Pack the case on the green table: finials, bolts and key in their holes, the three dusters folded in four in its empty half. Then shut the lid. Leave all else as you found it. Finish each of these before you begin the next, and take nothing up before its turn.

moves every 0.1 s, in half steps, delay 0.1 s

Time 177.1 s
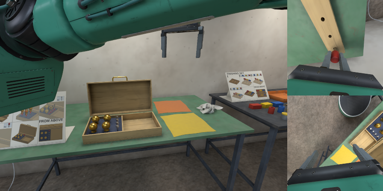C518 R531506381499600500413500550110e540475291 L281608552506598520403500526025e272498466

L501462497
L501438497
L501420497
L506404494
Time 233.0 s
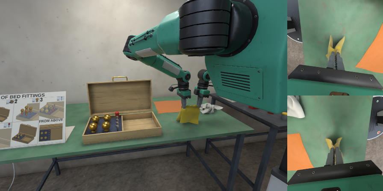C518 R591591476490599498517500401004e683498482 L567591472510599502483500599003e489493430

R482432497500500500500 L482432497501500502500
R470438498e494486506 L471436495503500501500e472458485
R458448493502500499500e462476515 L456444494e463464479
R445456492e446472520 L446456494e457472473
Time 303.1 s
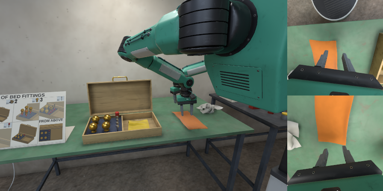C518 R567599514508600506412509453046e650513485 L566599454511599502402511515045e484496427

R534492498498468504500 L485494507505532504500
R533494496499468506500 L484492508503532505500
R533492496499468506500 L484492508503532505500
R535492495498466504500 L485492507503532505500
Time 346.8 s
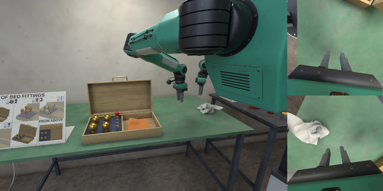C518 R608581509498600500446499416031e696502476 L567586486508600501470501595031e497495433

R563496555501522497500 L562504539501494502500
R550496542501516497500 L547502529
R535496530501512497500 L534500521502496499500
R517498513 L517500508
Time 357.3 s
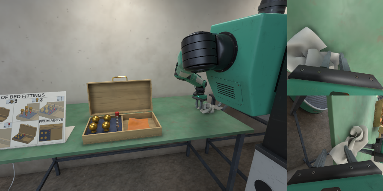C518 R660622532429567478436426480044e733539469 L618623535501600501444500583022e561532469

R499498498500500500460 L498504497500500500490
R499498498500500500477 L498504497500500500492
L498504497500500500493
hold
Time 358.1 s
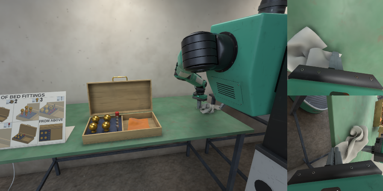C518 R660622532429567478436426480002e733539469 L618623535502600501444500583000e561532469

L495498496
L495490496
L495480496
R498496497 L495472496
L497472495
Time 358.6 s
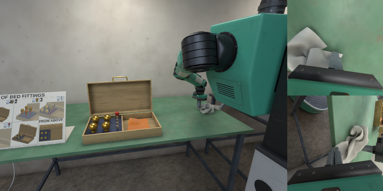C518 R660622532429567478436426480002e733539469 L617621535502600501444500583000e558529470

L498480497
hold
L496494498
L498496497
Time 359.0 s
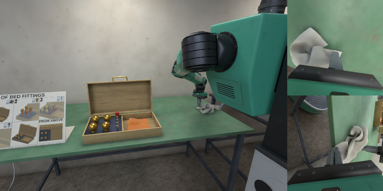C518 R660622532429567478436426480002e734539469 L617618535502600501444500583000e557528471

hold
L500498496500500500536
L498494497
L498492497
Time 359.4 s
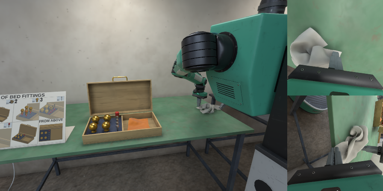C518 R660622532429567478436426480002e734539469 L617618535502600501444500583017e557528471

L496486498
L498484497
L498480497
L498482497e507488503
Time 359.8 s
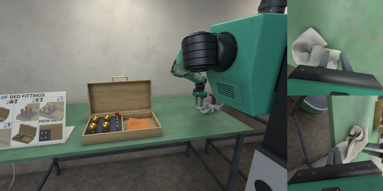C518 R660622532429567478436426480002e734539469 L617616535502600501444500583036e555526472

L496484498
L498488497
hold
L498496497
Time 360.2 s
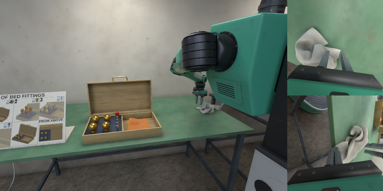C518 R660622532429567478436426480002e733539469 L617613535502600501444500583036e555524472

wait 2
L500502496
L501508494498502501500
L506514494
L508520495
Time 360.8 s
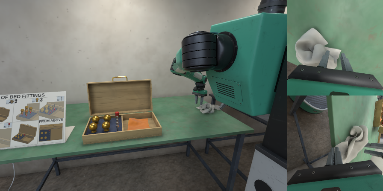C518 R660622532429567478436426480002e733539469 L617614535501600500445500583036e557525472

L507524496500502500500
L504528495
L503528493
L500524496500500500500
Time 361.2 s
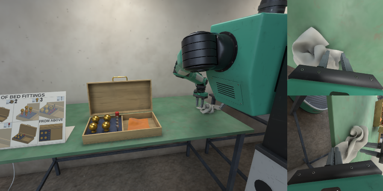C518 R660622532429567478436426480002e733539469 L619620534501600500446501584036e561530470

L498518497
L498512497
hold
R499498498
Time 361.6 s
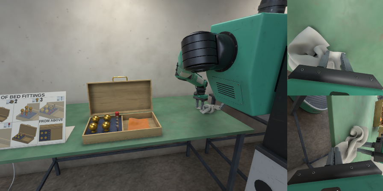C518 R660621532429567478436426480002e733539469 L619623534501600499446501584036e562532469

L501506497500500500500
hold
hold
L498506497502500499490
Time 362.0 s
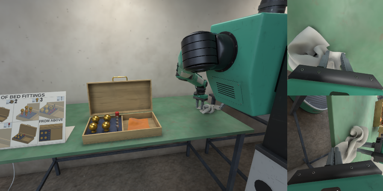C518 R660622532429567478436426480002e733539469 L619623535501600499446502584036e563532469

L498506497502500499490
L496506498501500502490
L496506498501500502490
L496506498501500502492
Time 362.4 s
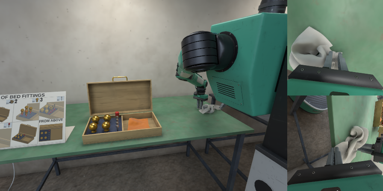C518 R660622532429567478436426480002e733539469 L619623534501600499446502584016e563532469

L495506496502500499492
L495506496
hold
hold
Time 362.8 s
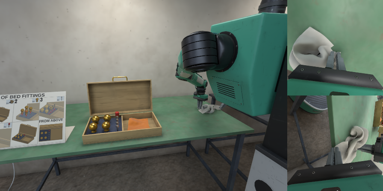C518 R660622532429567478436426480002e733539469 L619623534502600499446502584008e562532469

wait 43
R499492498501494497500 L495498496
R499484498503490493500 L494492494501502502500
R499476498505486490500 L494480494501502502495
R498468497507482489500 L494466494501504502500
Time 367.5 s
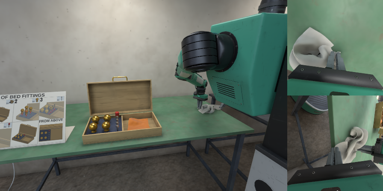C518 R660620532432569475435428476002e733537470 L619623534501600499447501585005e560531470

R498462497508476486500 L494458494501506502500e489472509
R498460497509474485500e489468524 L493456493500506500500e486470511
R498460497511474484500 L492456491500506500500
R497458495511472484500 L488456489500506500500
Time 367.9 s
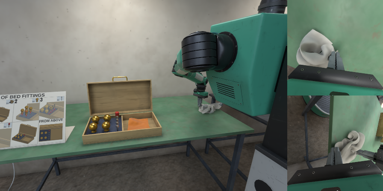C518 R660613531444577469434436461002e733531473 L618614534501600500450501587002e555524472

R495456492511472484500 L486454485500508500500
R492458491510472486500 L483454485500508500500
R489458490512472490500 L483454480500508500500
R488456489512472490500 L479454478500510500500
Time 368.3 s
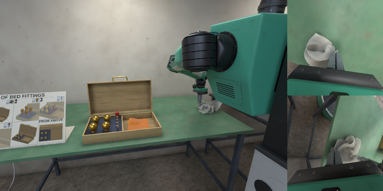C518 R659604530459585466437447443002e732525476 L615606531500600500455500589002e547517474

R489456486512472490500 L476454477500510500500e465464505
R486456485512472490500 L477456474498510501500
R486456485514472491500 L477456474500510500500
R485456484514470491500 L475456471500510500500
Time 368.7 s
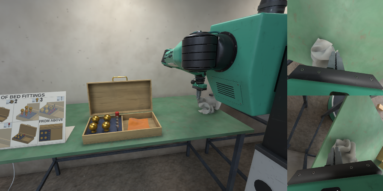C518 R657596528472590468447457427002e732521477 L611597526500600500461500592002e538509474

R484456482515470493500 L473454472500510500500
R482456483515472493500e493474511 L473454472498510501500
R482456483515472493500 L472456470498510501500
R482456483514472491500 L472456470500510500500e465466494
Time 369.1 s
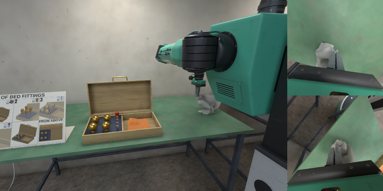C518 R654587525483595473462468413002e732516478 L605587521500600500468500595002e529503474

R483458480512474493500 L471456469500510500500
R482458478511476495500 L471456469500508500500
R481458477511476495500 L471456466500508500500
R481458477511478495500 L473458465500508500500
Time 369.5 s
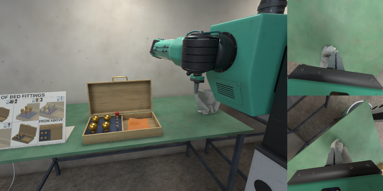C518 R650579521491597479477478405002e732512479 L600579515500600500474500597002e520496471

R481458474511480495500 L473458465500506500500
R480460472510480496500 L470460464498506501500
R479460471508482497500 L470462464e464472485
R478462469508484497500 L472462463500504500500e470472486
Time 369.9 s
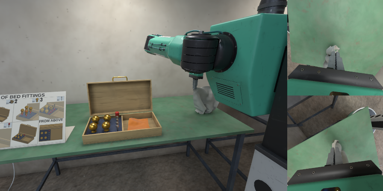C518 R647571516497599486491486401002e731509480 L594570508500600500478500598002e512490468

R480460468508486497500 L473462460500504500500e466476484
R480462465506486498500 L472462459e465478482
R478464464507488500500 L472464459e467478481
R476464463507488500500 L471464462500502500500e466478479
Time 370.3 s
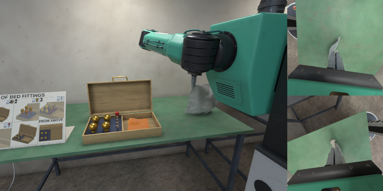C518 R643563509499600491501491400002e731506481 L588563501500600500480500598002e505484464

R478466462504490500500 L472466459e466482479
R480464461504490500500 L472466459e464480477
R480466461504490500500 L472468456498502501500
R481468458504490500500 L474468455
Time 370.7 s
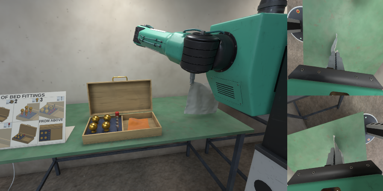C518 R639556502500600495509495400002e729503482 L583556493500600500481499598002e497479459

R482470457503492501500 L475470452500502500500
R483472454503492501500 L475472452
R482474452503494501500e493484507 L476474451499502498500
R482476450503494501500 L477478448
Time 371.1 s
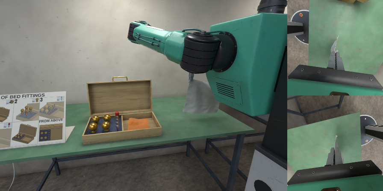C518 R636550493500600498514498401002e728501483 L578550483500600501482499598002e490476454

R486480447503496501500 L480480446
R487484446503496501500 L482484445e479484478
R491488444 L485488443
R493490443 L487492442
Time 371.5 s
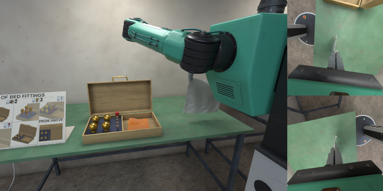C518 R633547483500600500517500401002e726498484 L574547473500600500483500598002e485473449

R493492448 L489494445
R494494454 L491494451
R495496463 L492494460
R496496472 L493496471
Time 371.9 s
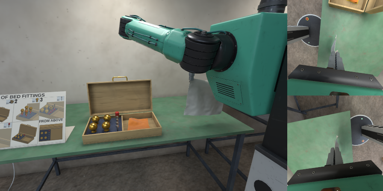C518 R632546473500600500517500401002e724498486 L572545462500600500483500599002e482472446

R497496483
L498498494
hold
hold
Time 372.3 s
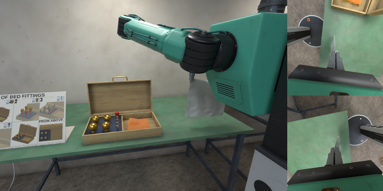C518 R632545470500600500517500401002e723497486 L571545460500600500483500598002e481472445

hold
R501498497
L501500497
hold
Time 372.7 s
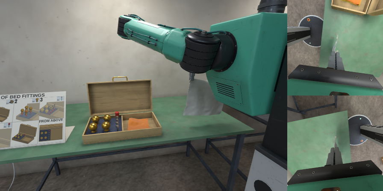C518 R632545470500600500517500401002e723497486 L571545460500600500483500598002e481472445

R500500496 L501500497
hold
hold
L501498497
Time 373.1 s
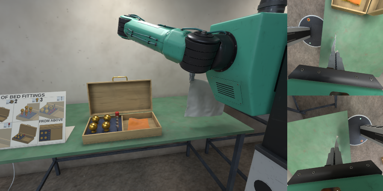C518 R632545470500600500517500401002e723497486 L571545460500600500483500598002e481472446

hold
hold
hold
hold
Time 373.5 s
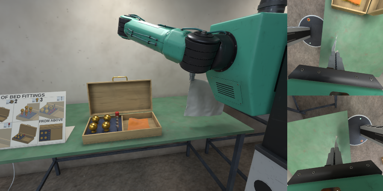C518 R632545470500600500517500402002e723497486 L571545460500600500483500598002e482472446

hold
hold
hold
hold
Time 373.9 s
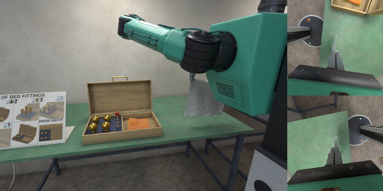C518 R632545470500600500517500402002e723497486 L571545460500600500483500598002e482472446

hold
hold
hold
R501506497 L501508497
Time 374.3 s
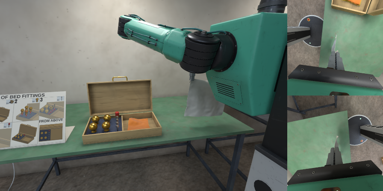C518 R632545470500600500517500402002e723497486 L571545460500600500483500598002e482472446

R502514496 L500518496
R504526495 L501528494
R507534496 L503536493e506514510
R508542497e510520494 L502544496
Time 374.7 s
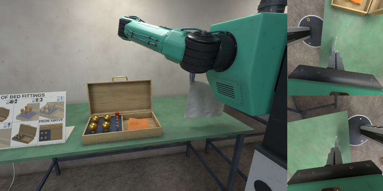C518 R632549470500600500517500401002e724500485 L572550459500600500483500598002e482474447

R506546498497500499500e507520496 L502548499
R502546506494500499500 L502548506498502501500
R499546513492500498500 L499548513496502500500
R498544520492500498500 L494544520496500500500
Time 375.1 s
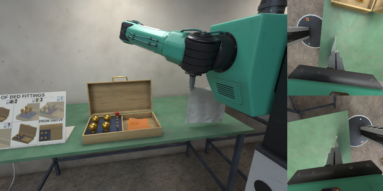C518 R633559471501600497517497402002e725505485 L572560460500600499483501599002e484480450

R496542524492500498500 L493542523496500498500
R495538527492500498500 L494538528496500498500
R494536528490500499500 L494536528
R493534530489500498500 L492534529496500500500
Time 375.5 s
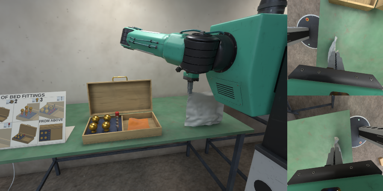C518 R632568476502599490517490402002e725510485 L571569466501600495483505598002e484487452

R494534532489500498500 L493534530
R494534532490498499500 L493534533497500499500e505520508
R494534532490498499500 L493534533496500498500
R494532532492500498500 L494532532496500498500
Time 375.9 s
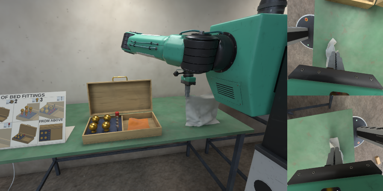C518 R631576483503598482517481403002e722514486 L570576473501600492483508598002e485491454

R494532532491500496500 L494532532497500499500
R494532532491500496500 L493532533496500500500
R495532534490500499500 L493532533496500500500
R495532534490500499500 L493532533494500499500
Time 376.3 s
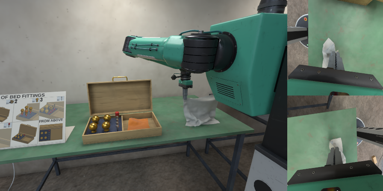C518 R630583491505597475517474405002e718517488 L568583480501599489483512598002e487497456

R494530532492500498500 L493530533
R493530533492500498500 L493530533496500498500
R493530533492500498500e471512514 L493530533496500498500e516520511
R494532535491500496500e471510514 L494530535496500500500
